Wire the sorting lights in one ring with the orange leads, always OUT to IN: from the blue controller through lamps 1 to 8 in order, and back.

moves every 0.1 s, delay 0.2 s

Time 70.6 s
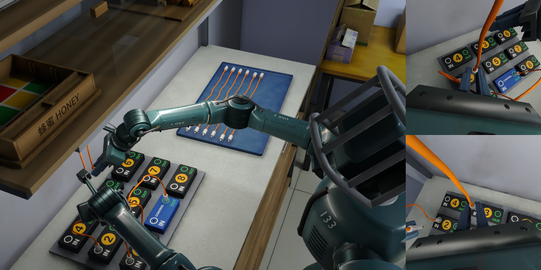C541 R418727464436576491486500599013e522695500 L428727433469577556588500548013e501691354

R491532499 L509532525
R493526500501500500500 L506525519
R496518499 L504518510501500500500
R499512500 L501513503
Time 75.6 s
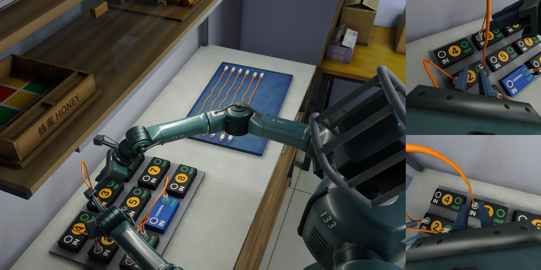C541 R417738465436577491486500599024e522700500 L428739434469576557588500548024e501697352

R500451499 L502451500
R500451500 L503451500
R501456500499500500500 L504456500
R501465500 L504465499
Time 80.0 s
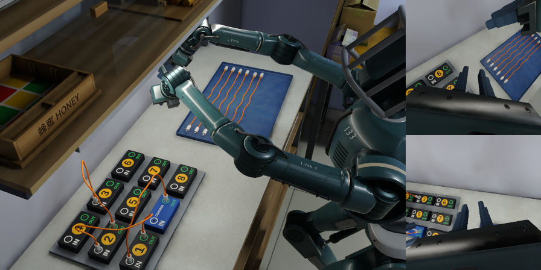C541 R460701560436577500500500600024e565682571 L467702527478576561594500535024e529680438

B490461489
B490462490
B490462490
B491463490
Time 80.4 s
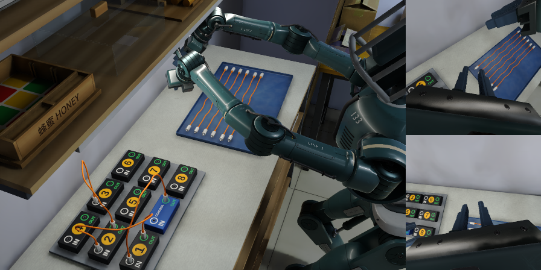C541 R471701581436577502503500600024e577682588 L478702547480576561595500532024e536680457

B491464490
B492466491
B492467491
B492469491
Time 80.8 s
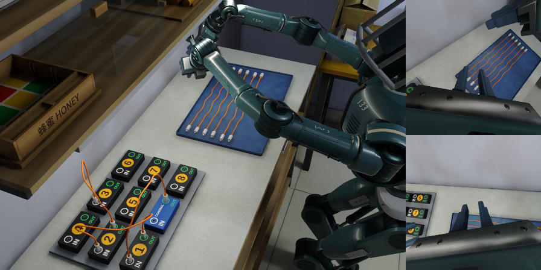C541 R482701600436577504506500600024e588682604 L488702566482576562596500529024e544680474

B492470492
B493473493
B494475493
B494477494
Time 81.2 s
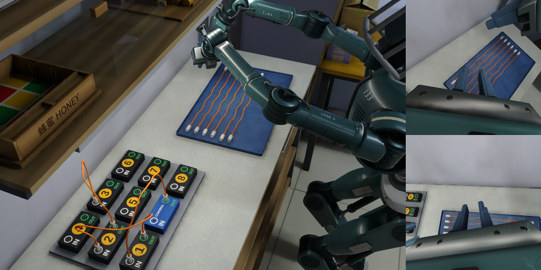C541 R492701615436577505508500600024e598682617 L497702581483576562596500526024e550680488

B495478494
B495481495
B496483495
B496486496
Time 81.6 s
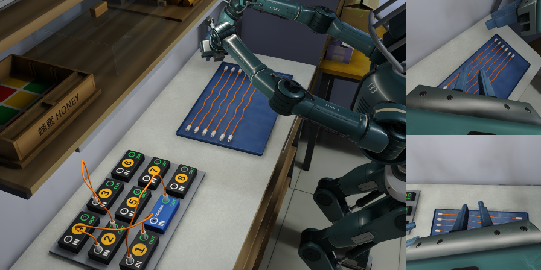C541 R499701627436577506510500599024e606682627 L503702592484576563597500525024e556680499

B497488497
B498491498
B499493498
B499496499
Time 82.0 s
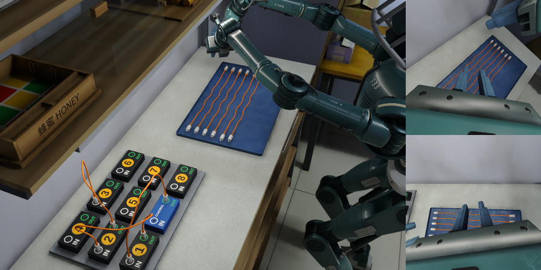C541 R504701633436577507511500599024e611682633 L508702599485576563597500524024e559680506

hold
hold
hold
hold
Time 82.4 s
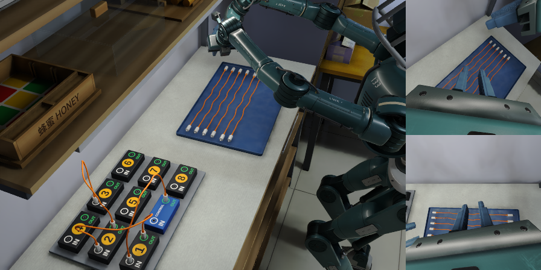C541 R505701635436577507511500599024e612682635 L509702600485576563597500523024e560680508

hold
hold
R512514503503496494500 L504514491494502501500
R525528506507491488500 L507527483487504501500
R530534509508489485500 L509533479484505501500
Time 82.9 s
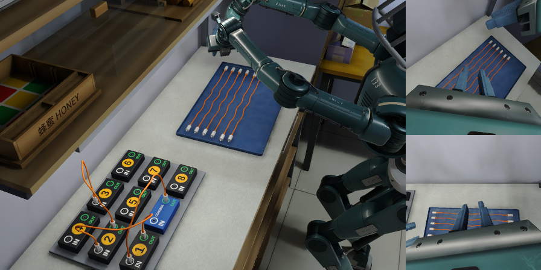C541 R505701635436577507511500599024e612682635 L509702600485576563597500523024e560680508

R529531508508489485500 L509531480484505501500
R528529507508490486500 L508530479484505502500
R528529508508490486500 L508529480484505502500
R527528509508490485500 L507527480484505501500
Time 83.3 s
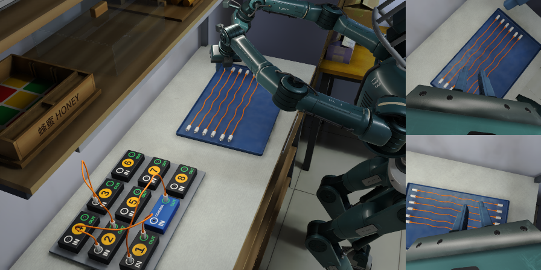C541 R517715638452587509494486599024e616685641 L512716592488589544599506516024e559681505

R526527508508490485500 L507526481484505501500
R524525507508489485500 L506525481484505501500
R523524508508489485500 L506523482484505502500
R523523509508490485500 L505522482484504502500
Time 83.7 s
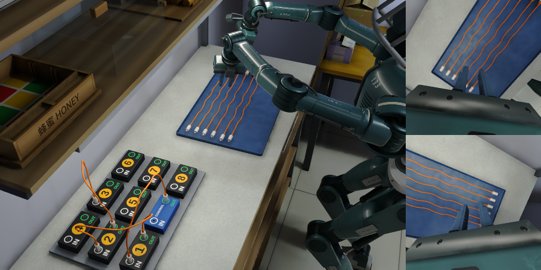C541 R529727642469594515476477594024e619688645 L516728583488597523599510506024e559682505

R522522509508490485500 L505521482484504502500
R521520508508490486500 L505520483484505501500
R520518507508490486500 L504519483484505501500
R519517508508490485500 L503517484484505501500
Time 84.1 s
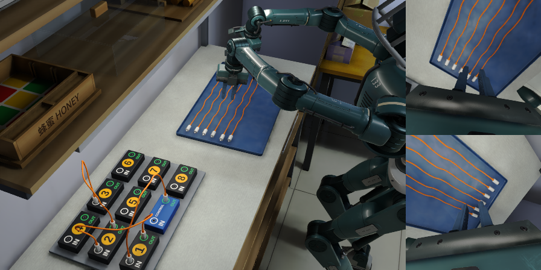C541 R537736646485596523459473587024e620690646 L518736577487599504599513498024e559683508

R518517508508490485500 L503516484484505502500
R517516508508490486500 L502515485484504502500
R516514508508489486500 L502514485484505501500
R515512508508489485500 L502513486484505501500
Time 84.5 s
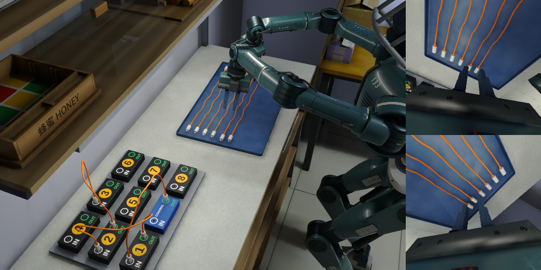C541 R546744650502593536438473574024e619692646 L520744569485597479598512487024e561685513

R514512508508490485500 L502512486484505502500
R513510508508490486500 L501511487484505502500
R512509508508490486500 L501509488485505502500
R511508508509490485500 L500507488485505502500
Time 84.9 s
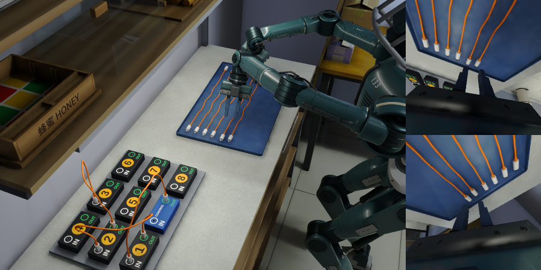C541 R552750654514586549423479560024e618693645 L520750563481589458597510477024e562688519

R510507507509490485500 L500507489484504501500
R508506507508490486500 L499506489484504501500
R507505508507490486500 L499505490485505502500
R506503506506492488500 L499503492487504502500
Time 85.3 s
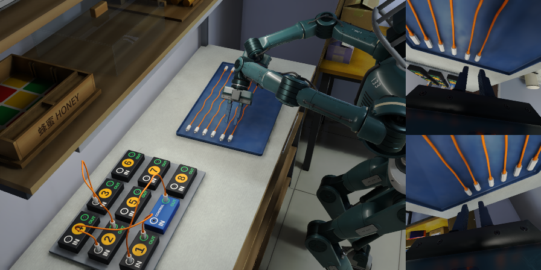C541 R556753657523575563411489545024e616695643 L521753558477577440595504469024e565692525

R504502504505493491500 L499502494490503501500
R504502505503496495500 L499502494494502500500
R503503505 L499504495498501500500
R502502503 L499502496
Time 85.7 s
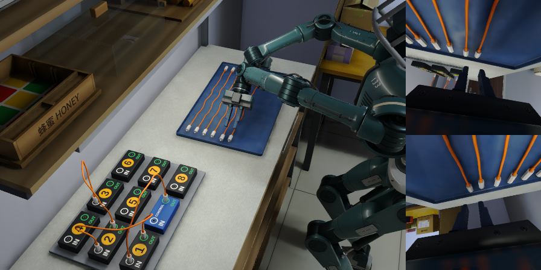C541 R558754660526565571406499535024e614696641 L520754555473566430593501464024e568696529

R501501501
L500500500
hold
hold
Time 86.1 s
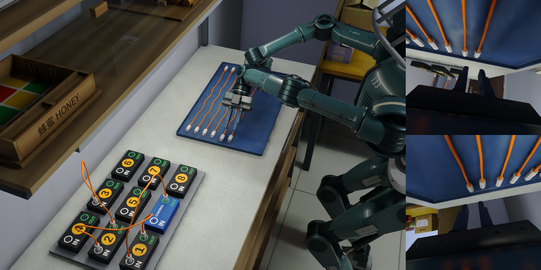C541 R559755661526564572406500534024e615696642 L520755553472564429593500463024e567696528

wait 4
R500514499 L502514500500499500500
R500528498 L503527500
R500529499 L502527500
R500519499 L501518500
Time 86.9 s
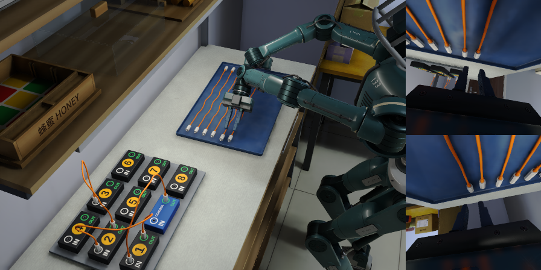C541 R559755661526564572406500534024e614697641 L520755553472564429593500464024e567698529

R501510499 L501510500
R500506500 L501506500
L500503500
hold
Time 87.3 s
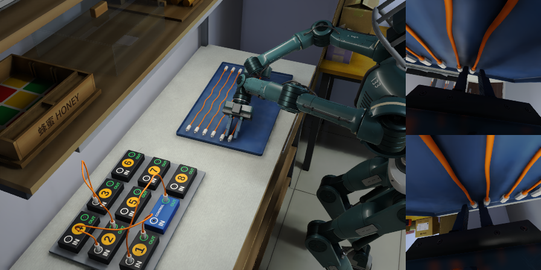C541 R559766660526564572406500534024e613703640 L521765553473564428593500464024e568703530

hold
R500500500500500500476 L500502500500500499476
hold
hold
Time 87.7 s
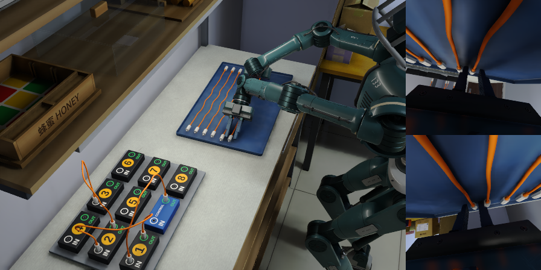C541 R559767661526564572406500534023e613703640 L521766553472564428593500464023e568704531

hold
hold
hold
R499482498499502503500 L502484501503498500500
R498466496497504506500 L503467502506496501500
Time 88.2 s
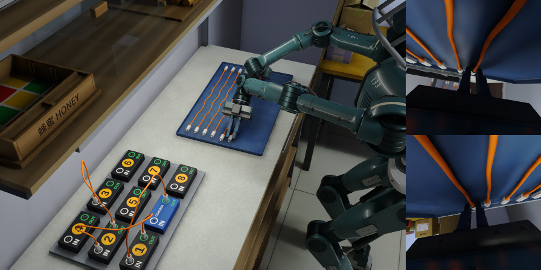C541 R559767661526564572406500534012e613703640 L521766553472564428593500464013e568704531

R498462495495507510500 L502462503510494502500
R498471495494510512500 L502471504513492503500
R494476495493511513500 L500475505515491503500
R492477494493510513500 L498476504515491503500
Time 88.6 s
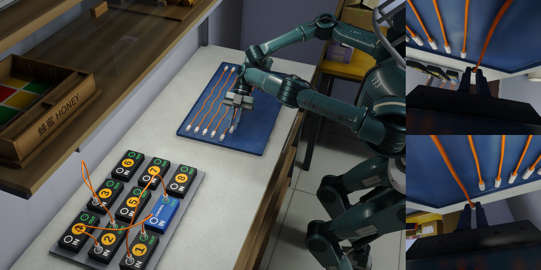C541 R559754659524571566409492541012e616696643 L522754555475571434595506470013e566695526

R489477493493510514500 L494478503515491503500
R487479493493511514500 L492479502515491503500
R484481492493511514500 L489481502515491503500
R482481491493510514500 L488481502515491503500
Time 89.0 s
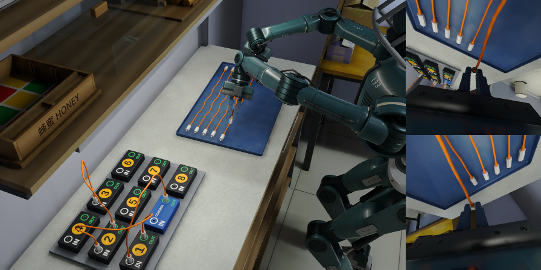C541 R555744656518582554419481556012e618691645 L520744556479583448598516486013e563686518

R480481490493510514500 L486480502515491503500e497487483
R479480490493510514500 L485479502515492504500e498485483
R477478489493510515500 L484478502515492504500
R477477488493510515500 L484478502515491503500
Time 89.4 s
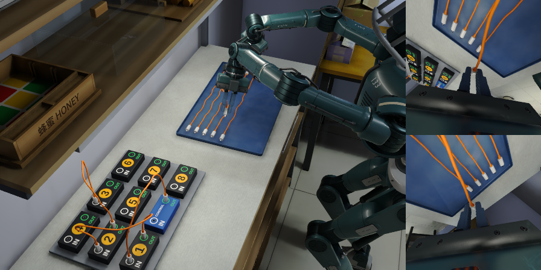C541 R547736652509590542434473570012e618688644 L515736557480591465597522503013e561681511

R477477488493510514500 L483477502515491503500
R476477488493510514500 L483477502515491503500
R476477488493510514500 L483477500515492504500
R477477488493510514500 L483477500516492504500
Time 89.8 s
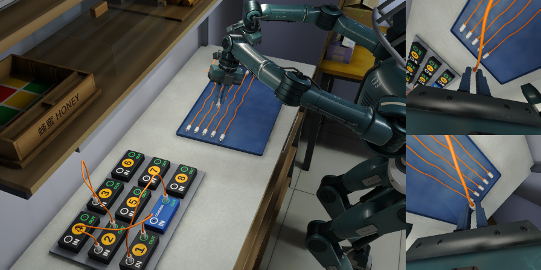C541 R538726647495595531451470582012e616685641 L508726557478596483595525521013e560676504

R478478488493511514500 L483478500516491503500
R479479488494511514500 L484479500515491503500
R479481488494510514500 L485481500515491503500
R480482488493510514500 L487482500515491503500
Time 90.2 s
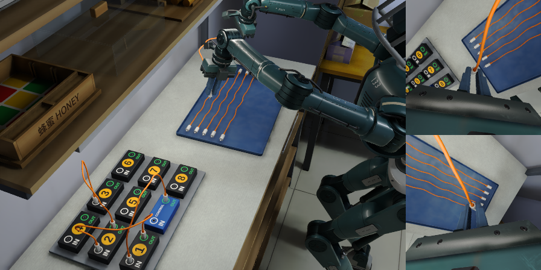C541 R529718642482596523468472590012e613682636 L502718557474597500590524536013e560674497

R481484489493510515500 L487484500515491503500
R482485490493510515500 L488485501515492504500
R482488491493510514500 L488488503515492504500
R482489491493511514500 L488489505515491503500
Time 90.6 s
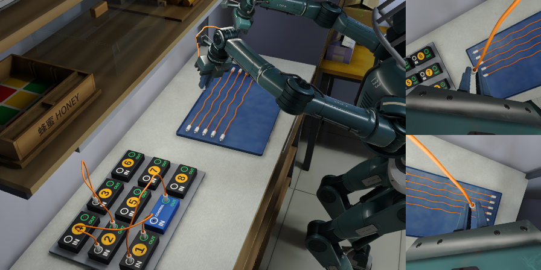C541 R520709636463591517490478597012e613680635 L495709557468593519582518554013e559673490

R483491490493511514500 L490491506515491503500
R485491491493510514500 L492491507515491503500
R488493491493510514500 L496493508515492503500
R491496492494510513500 L499496508514492503500
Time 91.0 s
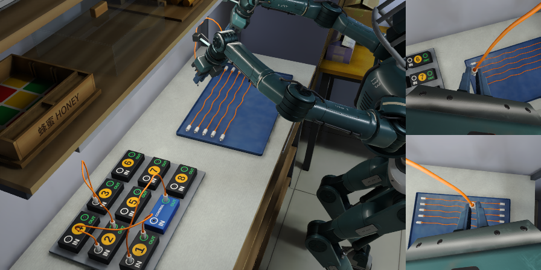C541 R514705632450585514507488599012e613681636 L491705559460586532575510566013e559674484

R496498495496506508500 L500499505509495502500
R499499498 L500500502
hold
R500501500500500500500
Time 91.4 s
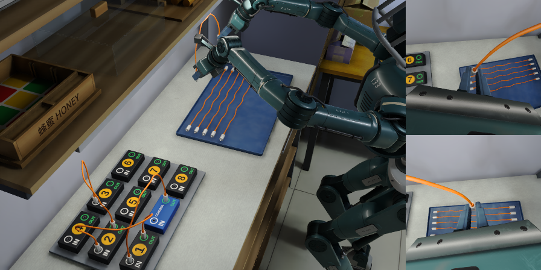C541 R510703628437577513521500598012e615682639 L489703561452577543567500575013e559675478

hold
R500500500
hold
B500501500
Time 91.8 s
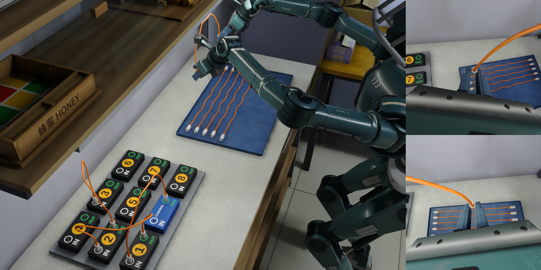C541 R510703628437577513521500598012e615682639 L490703562452577543567500574013e559675478

B500503500
B501506500
B501508500
B501510500
B501512500
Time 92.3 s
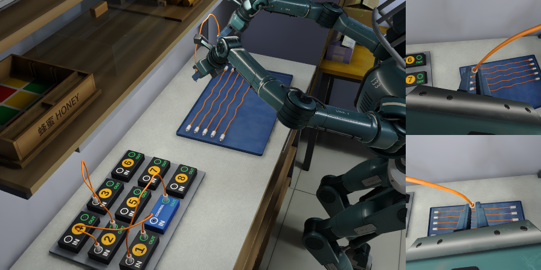C541 R510703628437577513521500598012e615682638 L489703561452577543567500574013e558675477

B502514500
B502516500
B502518501
B502520501
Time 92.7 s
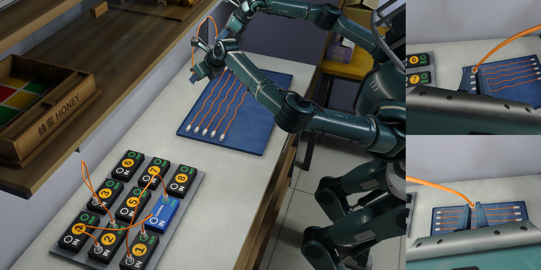C541 R507703623437577513520500598012e612682634 L487703556452577543567500574013e556675473

B502522500
B502524500
B503526500
B503528500
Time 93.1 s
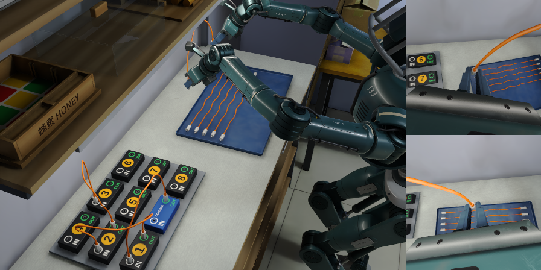C541 R503703615437577513520500598012e608682626 L483703549452577543567500574013e552675465

B503529500
B503531501
B504532501
B504534501
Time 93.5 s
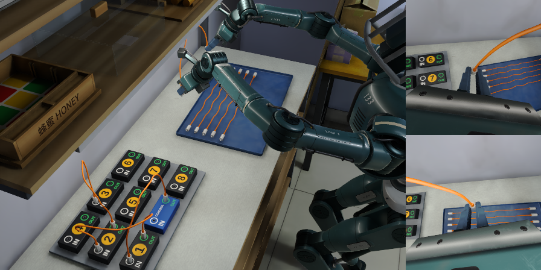C541 R498703605437577513520500598012e603682616 L477703538452577543567500574013e547675455

B504535500
B503536500
B504537500
B504538501
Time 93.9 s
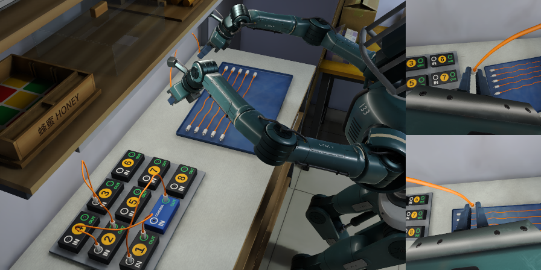C541 R491703592437577513520500598012e596682603 L470703525452577543567500575013e540675442

B504539501
B504539501
B504540500
B504541500
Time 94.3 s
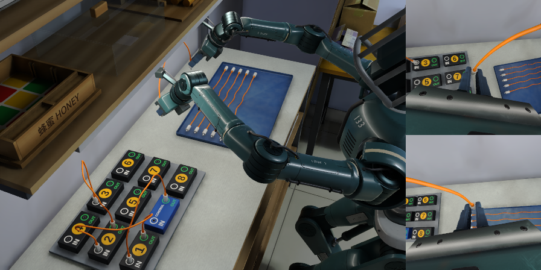C541 R484703579437577513520500598012e588682589 L464703512452577543566500575013e533675427

B504541500
B505541501
B505542501
B505542501
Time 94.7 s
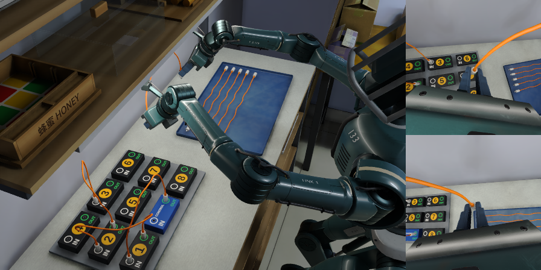C541 R476703563437577513520500598012e580682573 L456703497452577543566500575013e525675412

B504542500
B504541500
B504541500
B504540501
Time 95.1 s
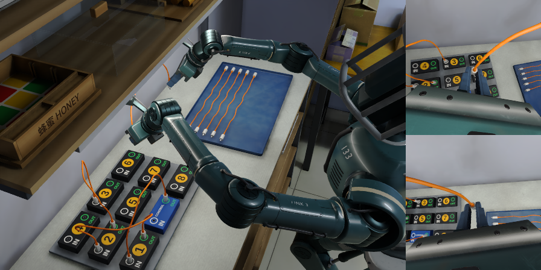C541 R466703545437577513520500598012e572682557 L446703478452577543566500575013e516675396

B504539501
B504538501
B504538500
B504538500
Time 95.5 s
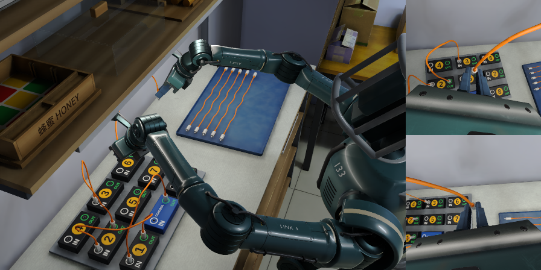C541 R458703530437577512519500598012e563682542 L439703463452577543566500575013e509675380

B504537500
B504535501
B504533501
B503532500
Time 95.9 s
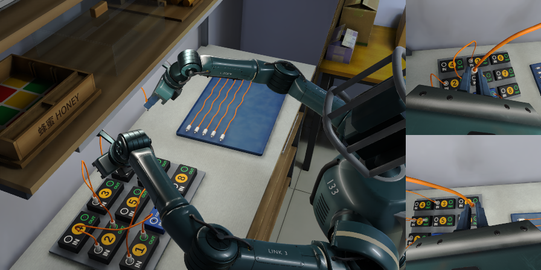C541 R451703515437577512519500598012e556682527 L431703448452577543566500575013e501675366

B503531500
B503530500
B503528501
L500500500 B503526501
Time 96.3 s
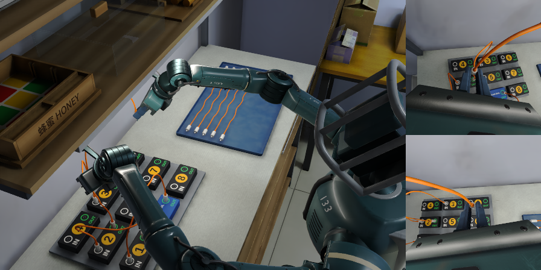C541 R444703503437577512519500598012e550682515 L425703436452577542566500575013e495675353

B503524500
B502522500
B502521500
B502519500
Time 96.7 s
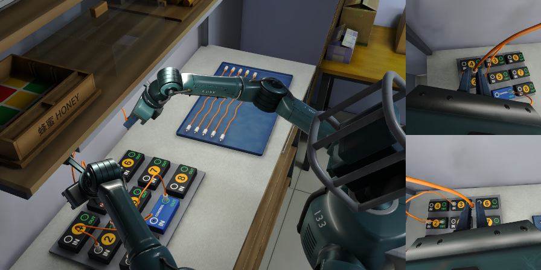C541 R439703492437577512519500598012e544682505 L419703425452577542566500575013e490675343

B502516500
B502514501
B501512501
B501510500
